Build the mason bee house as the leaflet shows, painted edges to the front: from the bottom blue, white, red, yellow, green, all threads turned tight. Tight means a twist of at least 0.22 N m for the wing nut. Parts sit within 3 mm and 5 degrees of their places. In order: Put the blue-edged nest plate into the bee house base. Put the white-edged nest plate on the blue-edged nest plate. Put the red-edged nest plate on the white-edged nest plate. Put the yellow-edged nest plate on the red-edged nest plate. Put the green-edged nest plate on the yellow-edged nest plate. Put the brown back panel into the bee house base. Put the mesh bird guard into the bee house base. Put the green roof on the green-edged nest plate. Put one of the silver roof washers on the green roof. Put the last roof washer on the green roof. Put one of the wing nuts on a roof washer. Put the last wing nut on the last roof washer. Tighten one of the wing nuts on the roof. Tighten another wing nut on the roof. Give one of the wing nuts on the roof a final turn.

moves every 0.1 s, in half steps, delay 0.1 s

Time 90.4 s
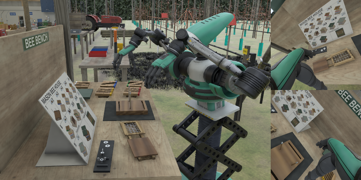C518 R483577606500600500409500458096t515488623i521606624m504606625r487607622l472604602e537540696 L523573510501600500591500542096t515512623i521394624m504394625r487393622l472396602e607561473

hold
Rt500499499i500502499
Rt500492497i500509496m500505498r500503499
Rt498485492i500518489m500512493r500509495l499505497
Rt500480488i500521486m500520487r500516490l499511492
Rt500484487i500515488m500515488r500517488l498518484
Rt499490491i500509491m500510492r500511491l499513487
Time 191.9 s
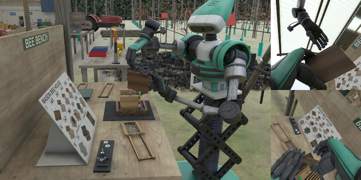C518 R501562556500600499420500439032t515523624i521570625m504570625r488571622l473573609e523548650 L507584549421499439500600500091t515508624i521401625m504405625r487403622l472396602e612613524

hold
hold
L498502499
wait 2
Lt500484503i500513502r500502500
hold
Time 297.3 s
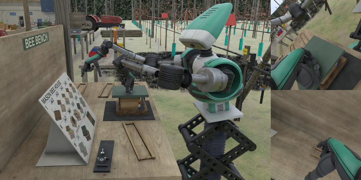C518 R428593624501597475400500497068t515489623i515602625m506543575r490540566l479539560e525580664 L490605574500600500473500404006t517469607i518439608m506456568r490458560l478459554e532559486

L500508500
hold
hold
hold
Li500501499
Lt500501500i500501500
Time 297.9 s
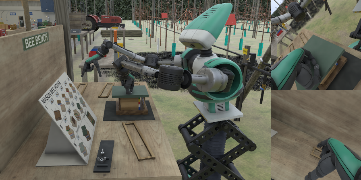C518 R428593624501597475400500497068t515489623i515602625m506543575r490540566l479539560e525580664 L490607574500600500473500404006t517469607i518439608m506456568r490458560l478459554e532560486

Li500499500
Lt500502500i500498500
Lt500504500i500495500m500500501r500500501l500500501
Lt500506500i499492500m500500504r500500502l500500502
Lm500500505l500500503
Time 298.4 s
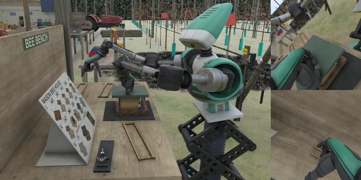C518 R428593624501597475400500497068t515489623i515602625m506543575r490540566l479539560e525580664 L490607574500600500473500404013t517473607i518434608m506456569r490458561l478459555e532560486

Lm500500504r500500502l500500502
Lm500500503r500500502l500500502
hold
L500494500r500500502
L500486500l500501501
L502474501r500501501
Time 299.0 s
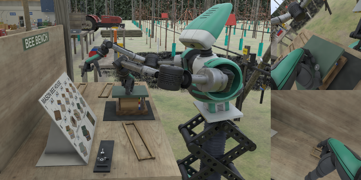C518 R428593624501597475400500497068t515489623i515602625m506543575r490540566l479539560e525580664 L490606574500600500473500404018t517476607i517430608m506456574r490458564l478459558e532559486

L502462501r500501501e503478503
L500464500l501500501
Lr500501501l501501501
L502496501
hold
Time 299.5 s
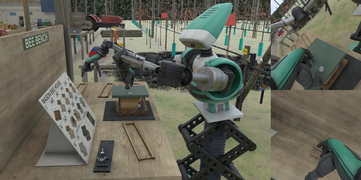C518 R428593624501597475400500497068t515489623i515602625m506543575r490540566l479539560e525580664 L490599574500600500473500404018t517476607i517430608m506456574r490460566l479461560e533556487

hold
L491496449501478498500t499504500i499496500
L480494396503454499500e558500414
L476492371504444502500e575498403
L477494373502444501500e576504417
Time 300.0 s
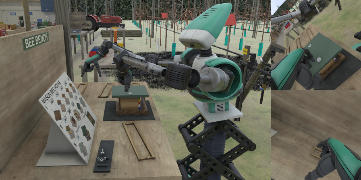C518 R428593624501597475400500497068t515489623i515602625m506543575r490540566l479539560e525581664 L487598556500600501500501400023t517479607i516427608m506456574r490460566l479461560e542556473

L475498377503444499500e572506430
L476504380503446499500e573508439
L476512380500446500500
L476520380499446502500
L478524380501446503500
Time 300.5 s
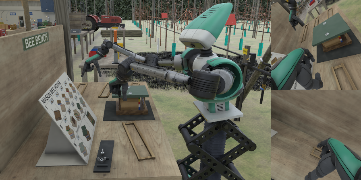C518 R428593624501597475400500497068t515489623i515602625m506543575r490540566l479539560e525580664 L480601523498600503550503413024t517480607i516426608m506456574r490460566l479461560e562560457

L478524382501446503500
L478526382501444503500
L478528382500444500500e545512480
L477534384500446500500e538510488
L476538386501446503500e532514490
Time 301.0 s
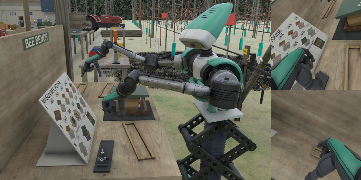C518 R428593624501597475400500497068t515489623i515602625m506543575r490540566l479539560e525580664 L474608491496600503586505449024t517480607i516426608m506456574r490460566l479461560e576565451

L477548389498446504500e525516491
L479552389498446504500e515512495
L479552394499446502500
L480550398499448502500
L483542415498456504500
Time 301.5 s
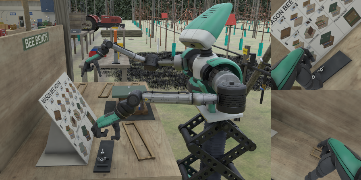C518 R428593624500597475400500497068t515489623i515602625m506543575r490540566l479539560e525580664 L468622462493600501600507497024t517480607i516426608m506456574r490460566l479461560e579568449

L487532438499468502500
L492516468497482501500
hold
hold
hold
